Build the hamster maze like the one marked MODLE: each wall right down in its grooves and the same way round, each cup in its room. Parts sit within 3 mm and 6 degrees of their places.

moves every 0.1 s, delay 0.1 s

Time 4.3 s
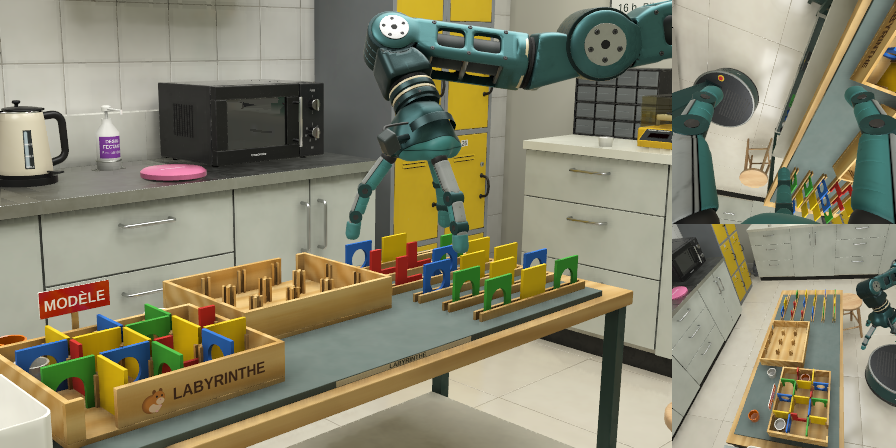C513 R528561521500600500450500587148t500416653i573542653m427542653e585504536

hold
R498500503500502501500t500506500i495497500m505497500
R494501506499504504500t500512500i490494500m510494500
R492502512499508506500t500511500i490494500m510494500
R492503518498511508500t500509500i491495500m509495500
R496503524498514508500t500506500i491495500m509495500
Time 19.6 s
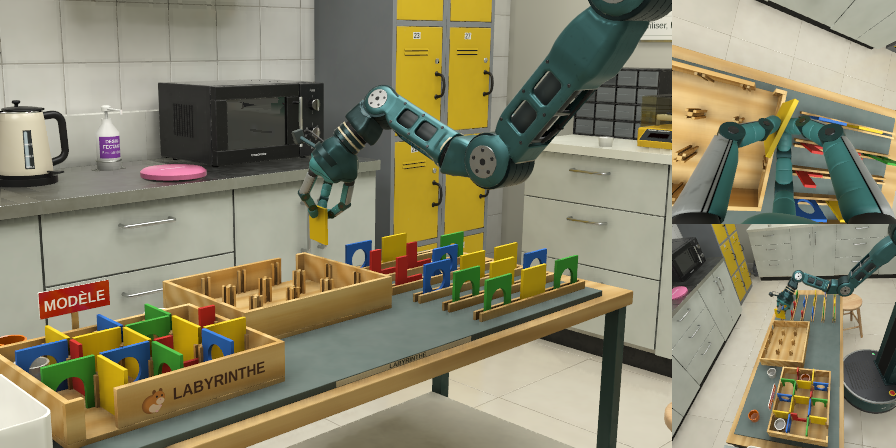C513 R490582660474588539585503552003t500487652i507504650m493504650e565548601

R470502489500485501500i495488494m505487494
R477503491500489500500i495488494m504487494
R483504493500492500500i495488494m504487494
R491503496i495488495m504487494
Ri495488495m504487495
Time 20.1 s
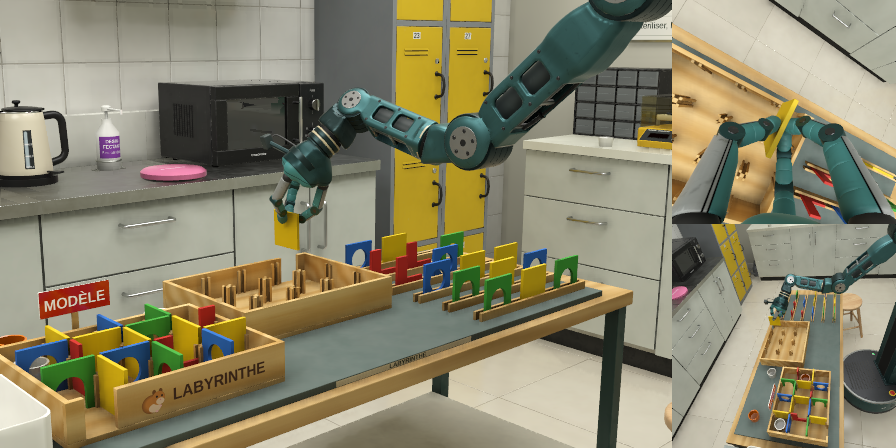C513 R479584655467588534574503567003t500487652i507504650m493504650e559542603

Ri495488495m504487495
R501499500500499500500i495488495m504487495
Ri495488495m504487495
Rt500521488i495488495m504487495
R500501500i495488495m504487495
R500506499500500501500i495488495m504487495
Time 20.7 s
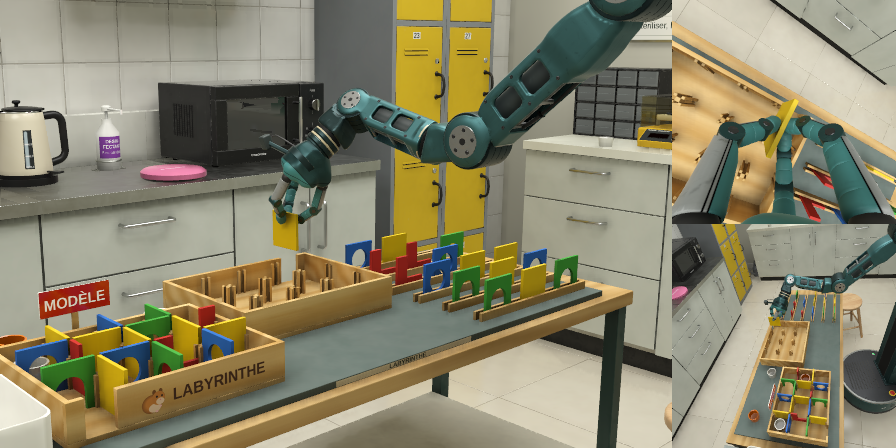C513 R479584655466588533574503568003t500487652i507504650m493504650e559542603

R500511498500500502500i495488494m504487494
R501515498i495488494m504487494
R501517499i495488495m504487495
R500518500i495488495m504487495
R500518500i495488495m504487495
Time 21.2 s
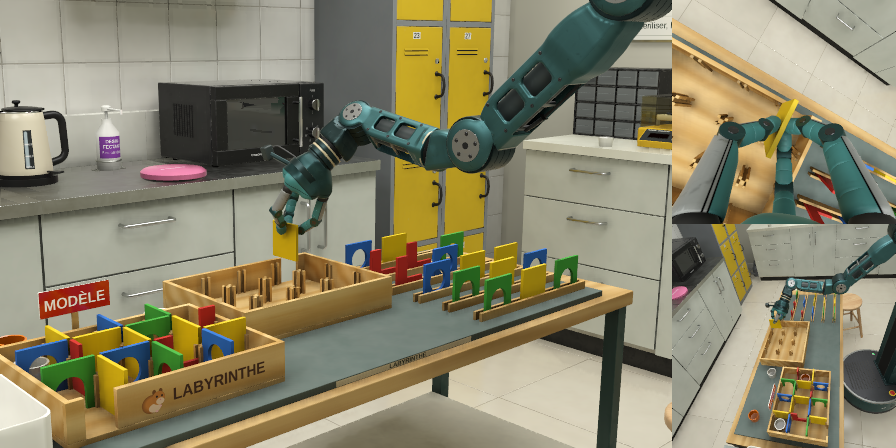C513 R479590654465587533574504568003t500487652i507504650m493504650e560543602

R500518500i495488495m504487495
R500519500i495488495m504487495
R500518500i495488495m504487495
R500516500i495488494m504487494
R500513500i495488494m504487494
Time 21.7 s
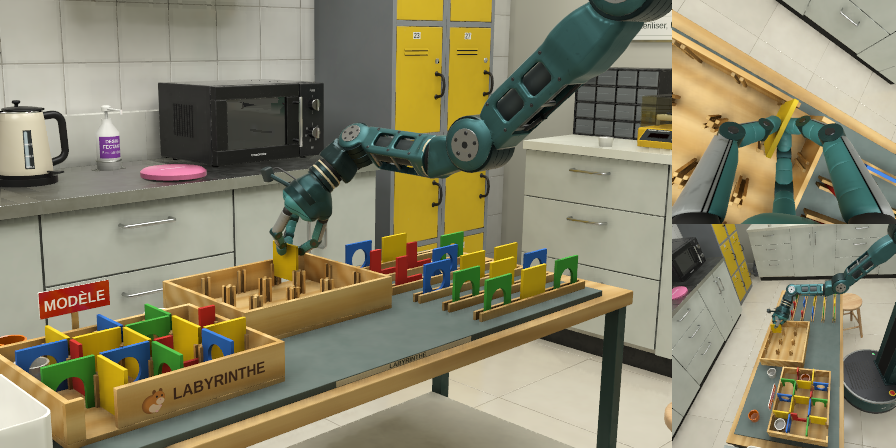C513 R479601655465587533574504568003t500487652i507504650m493504650e560543603

R500509500i495488495m504487495
R500505500i495488495m504487495
R500501500i495488495m504487495
Ri495488495m504487495
Ri495488495m504487495
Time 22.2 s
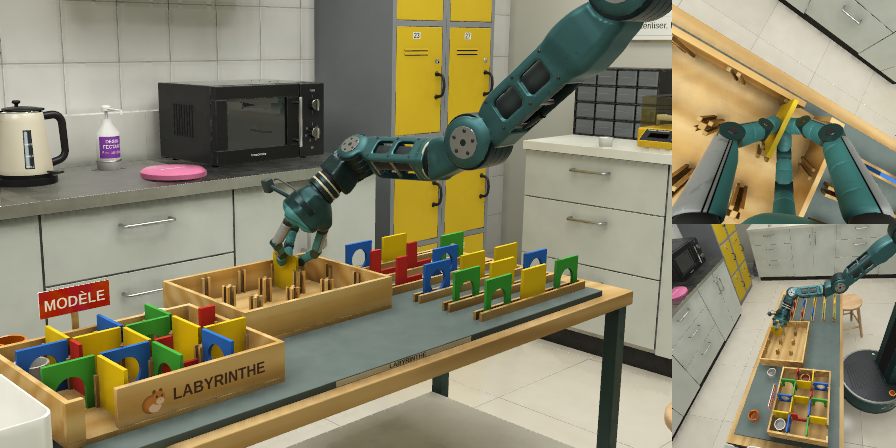C513 R479604655465587533574504568003t500487652i507504650m493504650e559542603

Rt500516491i496491496m503491496
R500501500t500506498i499497499m501497499
Rt500499500i501500500m499500500
Rt500499500i501501500m499501500
Rt500499499i502501500m498501500
R500500500t500499499i502501500m498501500
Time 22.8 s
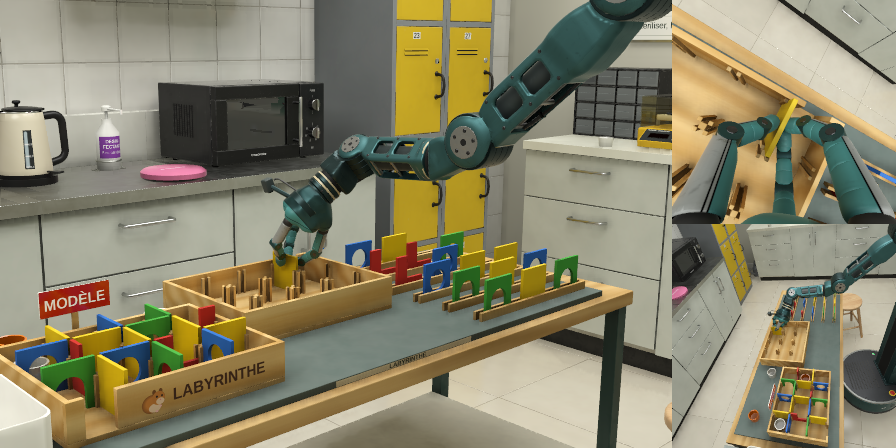C513 R479604655465587533574504568006t500484653i508505650m492505650e559542603

R500498500t500495499i507504500m494504500
R500489500t500489499i513507501m487507501
R501479500500501500500t500491500i511506502m489506502
R507470503500504500500t500495501
R514467508500508500500i503502501
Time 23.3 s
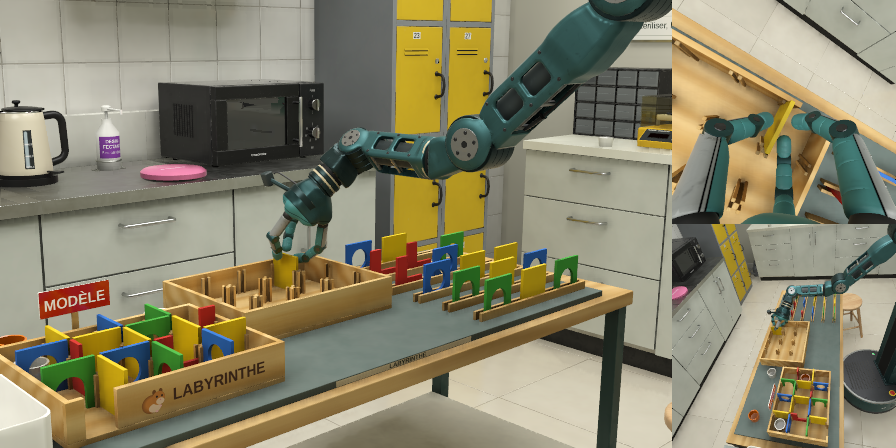C513 R479598655465587534574504567031t500474652i520511652m480511651e561544602

R523477514500512500500
R531491519500517499500t500501500
R535498521500519499500
R535499522500519499500
R535500522500519499500
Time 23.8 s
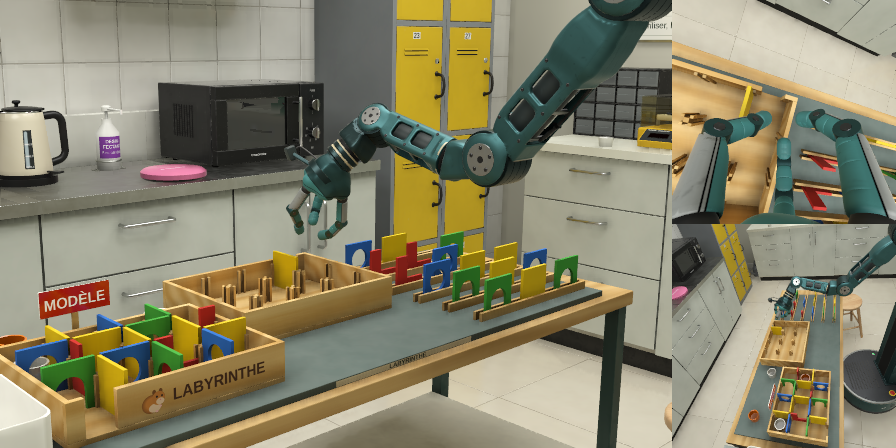C513 R494590664476588542590504544033t500475653i521512652m479512652e569550600

R535500521501519499500
R534500521501519500500
R535500522500519500500
R534500522500519499500m499501500
R534501522500519499500
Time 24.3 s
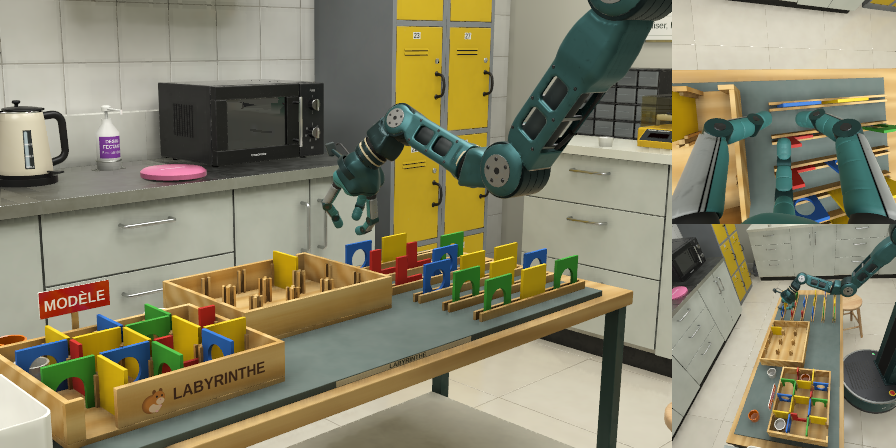C513 R514590676492588547599503510033t500475653i521512652m479512652e575553599

R534500521500519499500
R535499521500519499500
R535500522500519499500
R534500522500518499500
R535500522500518499500
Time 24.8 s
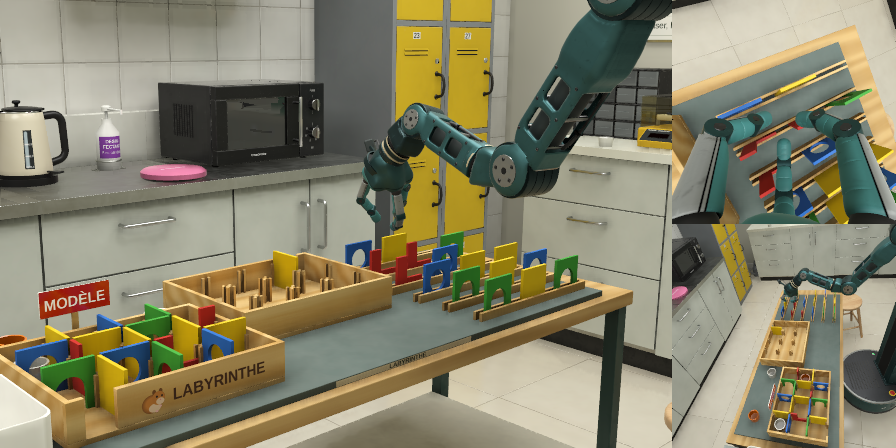C513 R533590688510588546597502475034t500475653i521512652m478513652e579553602

R535500522500519499500
R534499522500519500500
R534499522500519500500
R535500522500519499500
R534501522500518499500
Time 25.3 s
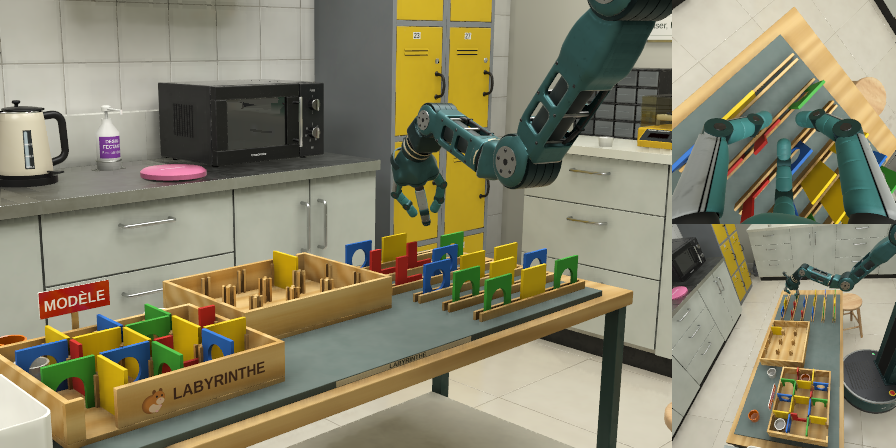C513 R552590699526588539582501443034t500475653i521512652m478513652e581549609

R530508519500516499500
R525516516500514500500
R516520510500509500500
R507520504
R501512500
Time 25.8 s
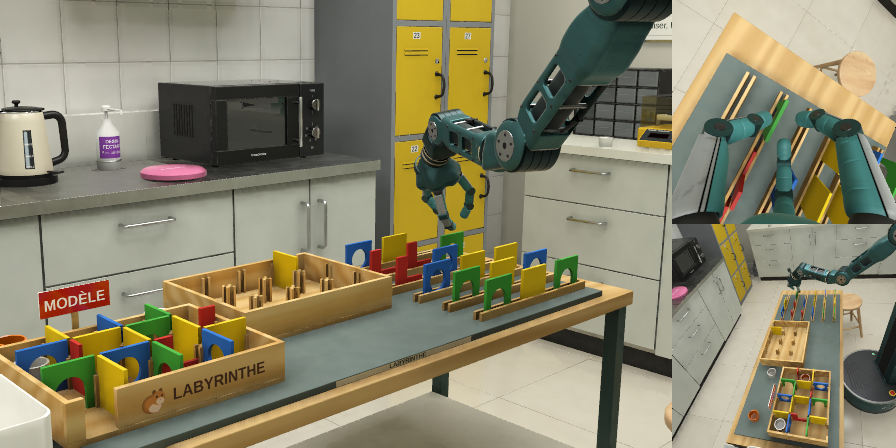C513 R565596707535588531567500426034t500475653i521512652m478513652e582545615

R500504499
hold
hold
R500506501t500504499i498499500m501499500
R499512501t500506499i496498500m503498500
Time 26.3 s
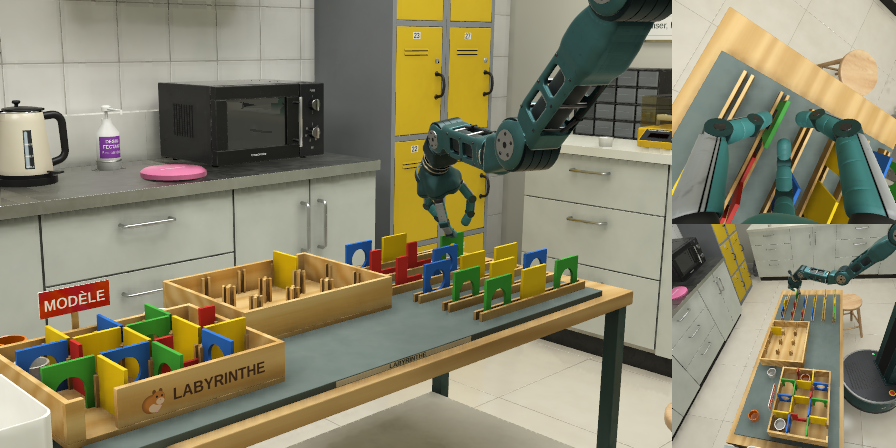C513 R565599707535588531567500425034t500475653i521512652m478513652e582545615

R499514500t500505500
R499512500t500504500i496498500m503498500
R500509500t500504500i496498500m503498500
R500505500t500505500i496498500m503498500
R500503500t500504500i496498500m503498500
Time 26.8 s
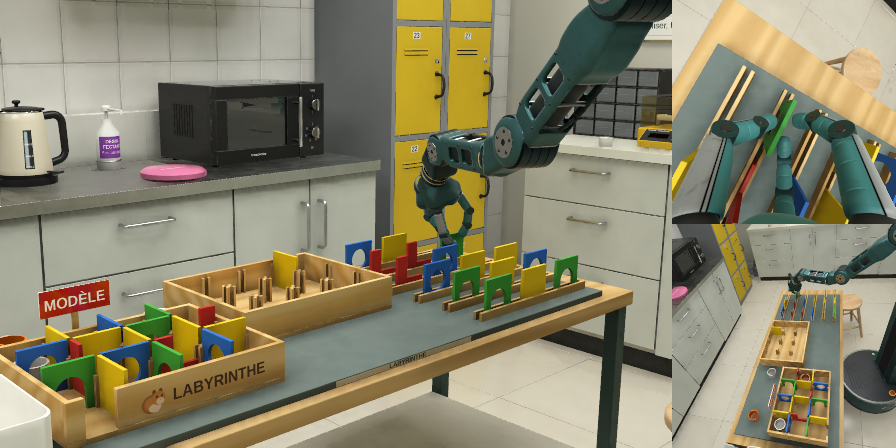C513 R565605708535588531567500425021t500483652i516509652m482510652e581544616

R500501500t500504500i496498500m504498500
Rt500504500i496498500
Rt500504500i496498500m504498500
Rt500499500i495497500m504498500
Ri494497499m504498500
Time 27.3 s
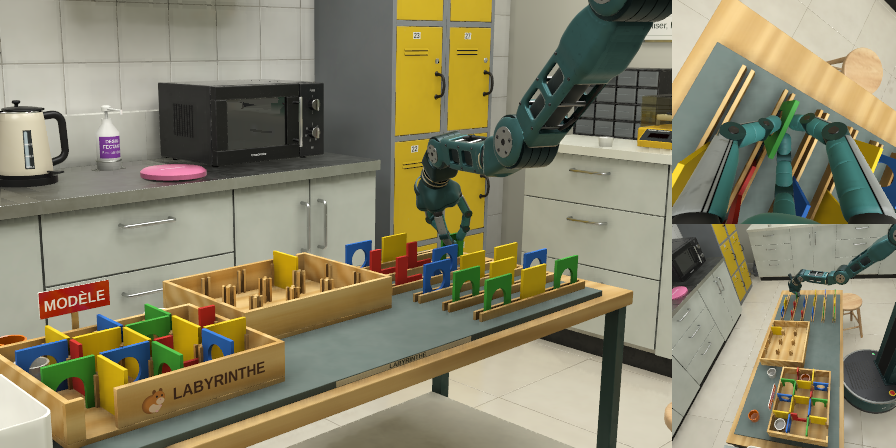C513 R565606708535588531567500426012t500487653i513507653m486508652e581544616

Ri496498499m499500500
Rt500509496i493496495m506496496
Rt500516493i487492492m513492492
R500498500t500519490i483489487m518490488
R500490500m514492491
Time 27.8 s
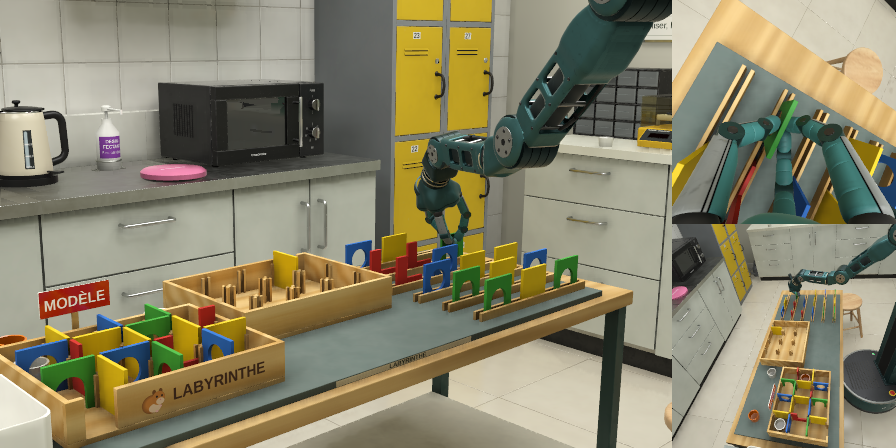C513 R565606708535588531567500426005t500487652i508505652m492505650e581544616

R500480500t500518491i485490489m512492492
R500468500i486491490m511493492
R499460499i487490490m511492492
R491457494500497500500t500518490i487490490m511492492
R481462487500492500500i487490491m510492493
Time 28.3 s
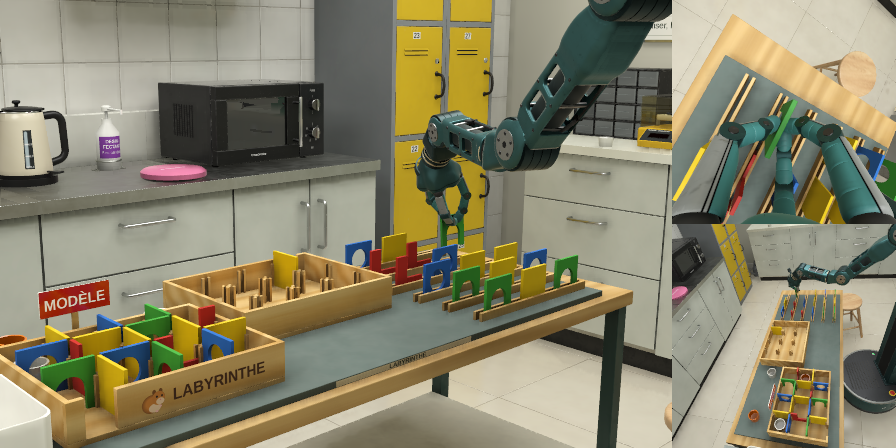C513 R565593708535588532567500426002t500487653i506504651m493504649e582545615

R471476480500487499500i487490491m510492493
R464491476500484499500i488489491m510491493
R461499473499482500500i488489491m510491493
R461500474500482501500t500519490i488489491m510491493
R461500474500482501500i488488491m509490493
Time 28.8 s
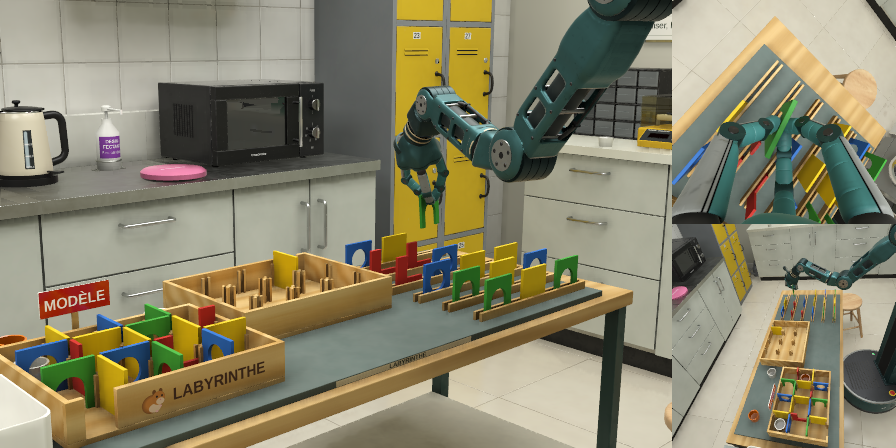C513 R549582697526588539583500444002t500487653i506504651m493504650e579549609

R461500474500482500500i489488491m509490493
R461500474500482500500i489488491m509490493
R460501473499482501500i489488491m509490493
R461501474499482501500i489487491m508489493
R461500475500482500500t500519489i490487491m508489493
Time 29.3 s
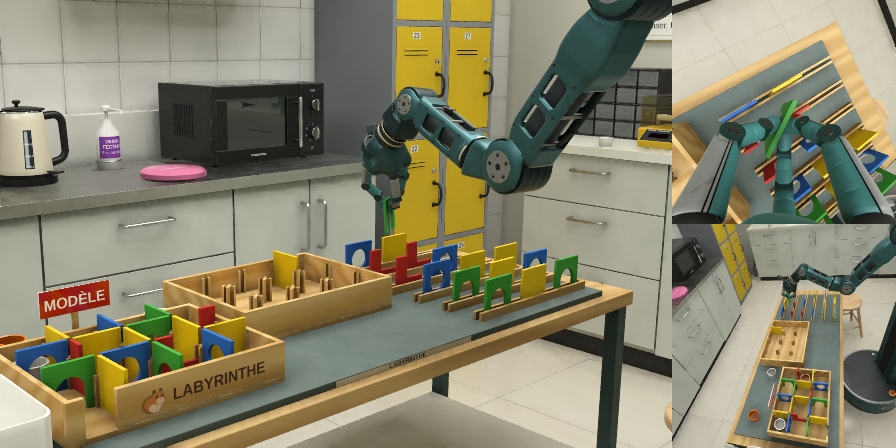C513 R527582683511588546597501475002t500487653i506504651m493504650e575552601

R461500474500482500500i490487491m508489493
R461500474500482501500i490487491m508489493
R461500474499482501500i490487491m508489493
R461500474499482501500i491487491m507489493
R461500475500482501500t500520489i491487491m507489493
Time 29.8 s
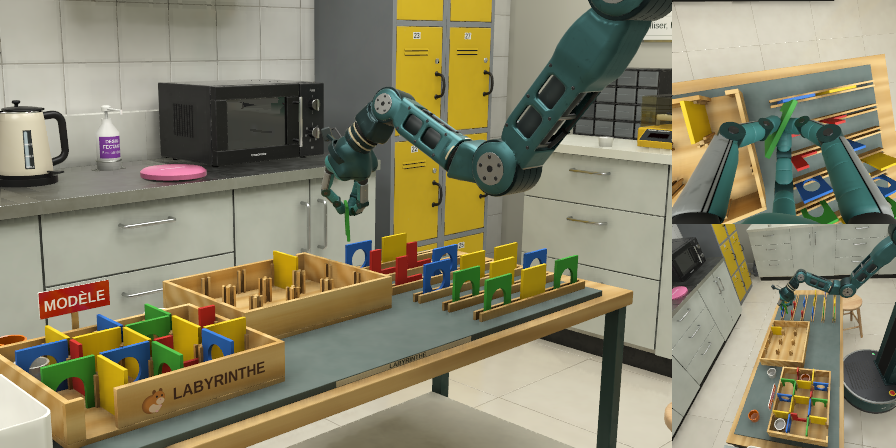C513 R504582668494588546599501511002t500487653i506504651m493504650e568551597

R461500475500482501500i491487492m507489494
R461499475500482501500i491487492m507489494
R462500474499482500500i491487492m506489494
R461500475499482500500i492487492m506488494
R462500475499482501500i492486492m506488494
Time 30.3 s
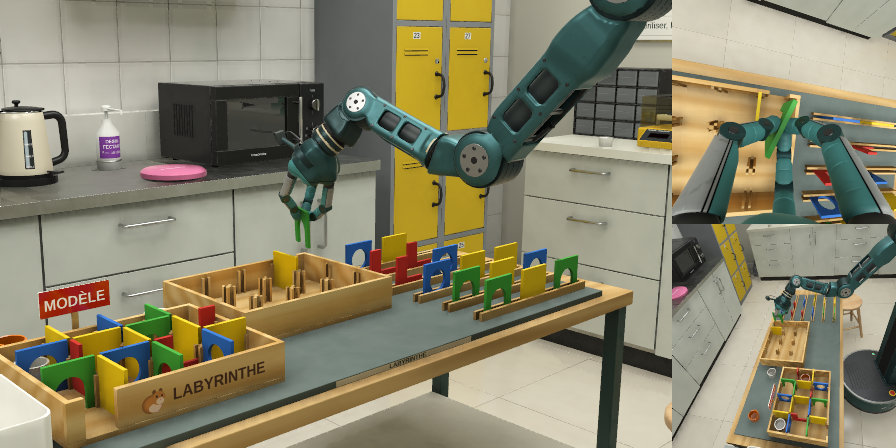C513 R484582655479588542591502540002t500487653i506504651m493504650e562547597

R464501477500483501500i492486492m506488494
R468502479500485501500t500520488i493486492m506488494
R475504484500488501500i493486492m505488494
R483504488499492500500i493486493m505488494
R492503494499496500500i493486493m505488494
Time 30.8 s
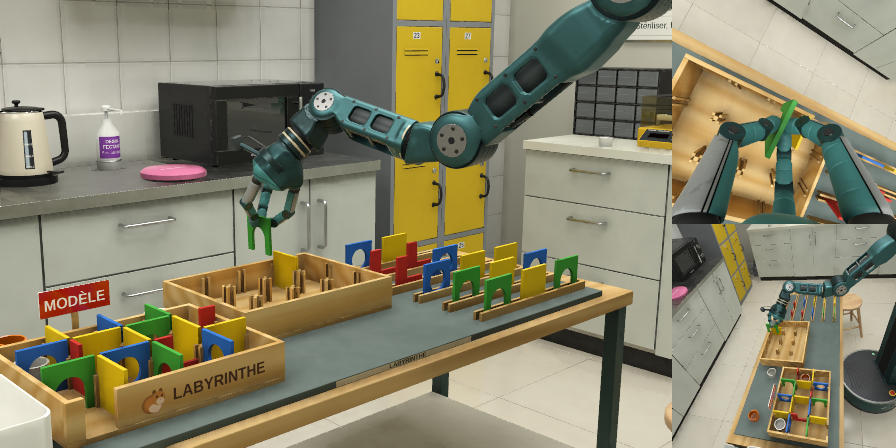C513 R466583643468588534576503565002t500487652i507504651m493504650e552540597

Ri493486493m505488494
Ri493486493m505488494
Ri493486493m504488494
R500501500i493486493m504487494
R500505500499500502500t500521488i493486493m504487495
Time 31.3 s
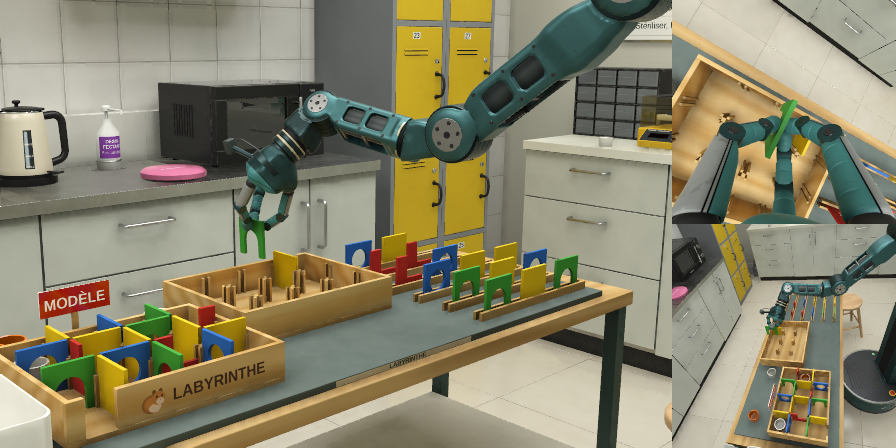C513 R464584642466588533574503567002t500487652i507504651m493504649e551538597

R500510501497501503500i493487493m504487495
R501515501i493486493m504487495
R500517501i493487493m504487495
R500518500i494487494m504487495
R500517500i494487494m504487495
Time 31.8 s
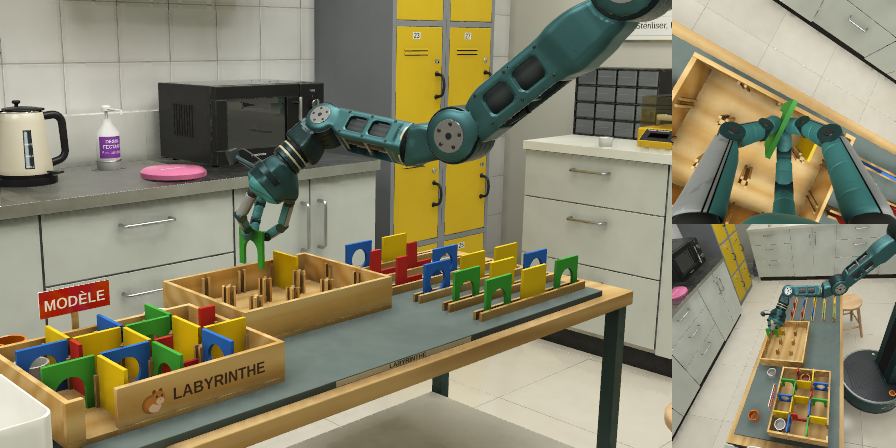C513 R464590642464588530574507567002t500487652i507504651m493504649e551539598

R500518500i493487494m504487495
R500518500i493486493m504487495
R500518500i493486493m504487495
R500516500i493486493m504487495
R500512500i493486493m504487495
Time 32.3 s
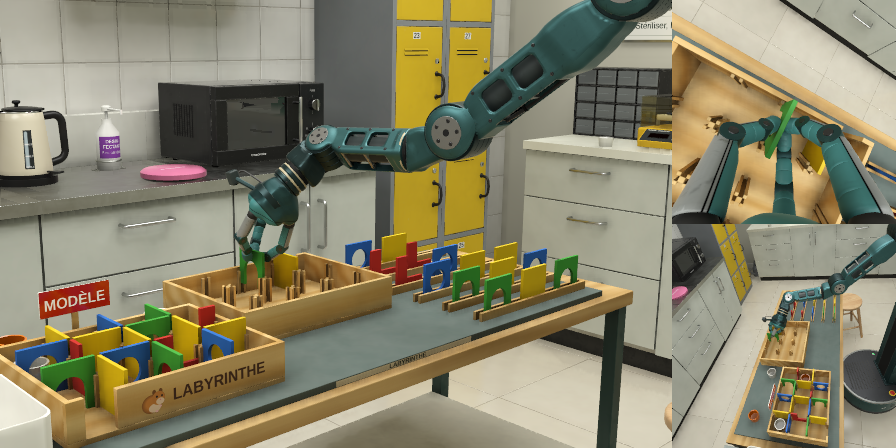C513 R464601642465588531574507567002t500487652i507504651m493504650e550537599

R500509500t500521487i494487493m504487494
Ri494487493m504487494
Ri494487493m504488495
Ri494487493m504488495
Ri494487493m504488495
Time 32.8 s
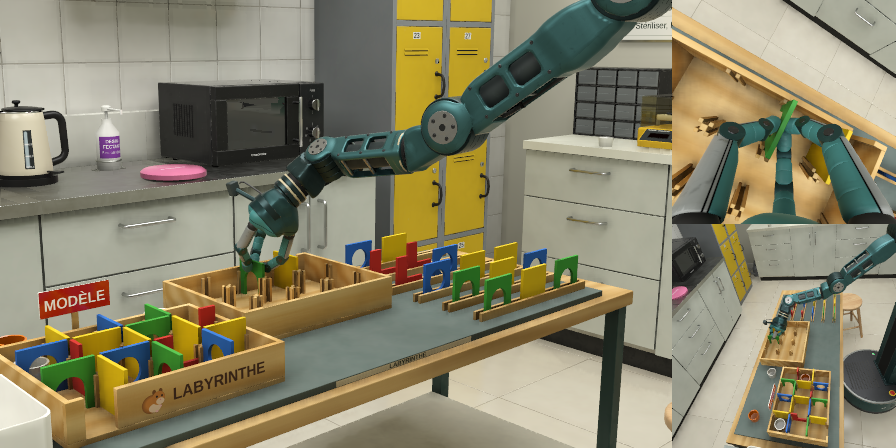C513 R464604642464588531574507567002t500487652i507504651m493504649e549536599

Rt500516491i495490495m503491496
R500501500t500506498i498496499m501497499
Rt500499500i501500500m499500500
Rt500499500i501501500m499501500
Rt500499499i502501500m498501500
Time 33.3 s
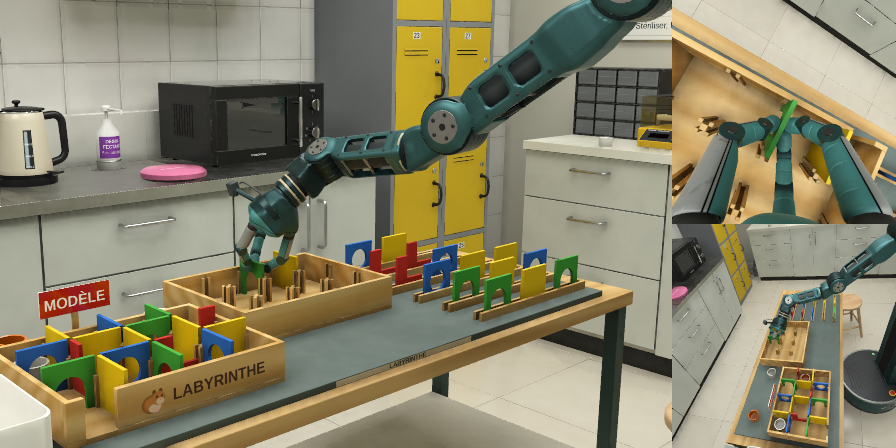C513 R464604642464588530574507567004t500486653i507504651m492504650e549535599

R500500500t500499499i502501500m498501500
R500498500t500495499i507504500m494504501
R500489500t500489500i514508501m487507502
R501479501t500491500i512507501
R506470504499503500500t500496500m493504502
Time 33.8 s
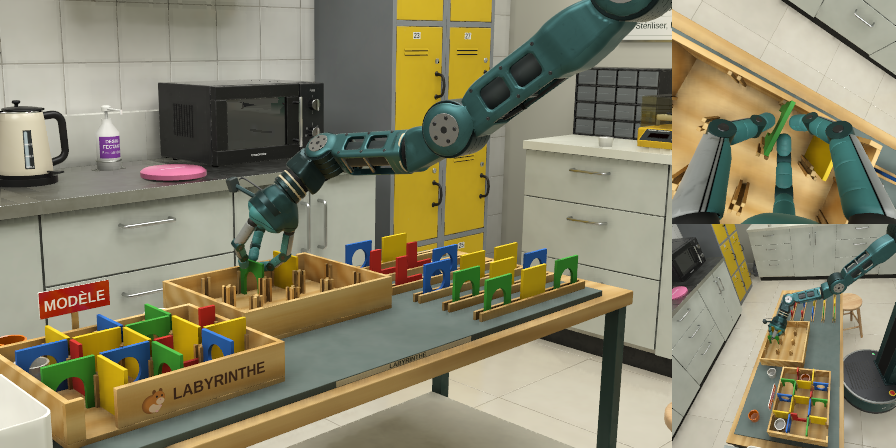C513 R464601642464588531574507567025t500477652i517510651m483510651e550536599

R514467507498508498500m497502501
R522477512497513497500
R528491517496517497500
R531499519496518496500
R531500519495518496500
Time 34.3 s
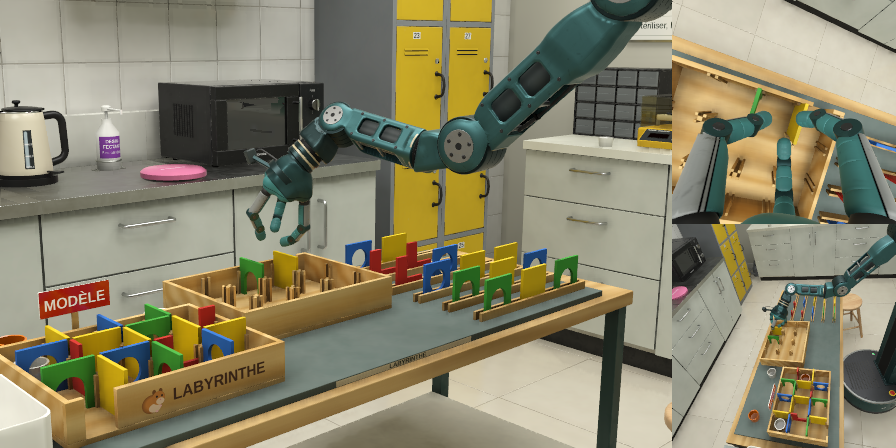C513 R476590649476592533588506546034t500475652i522513652m479512652e557544598

R531500518495518497500
R531500519495519497500
R531500519495519498500
R531499519495518498500
R532500519495518498500
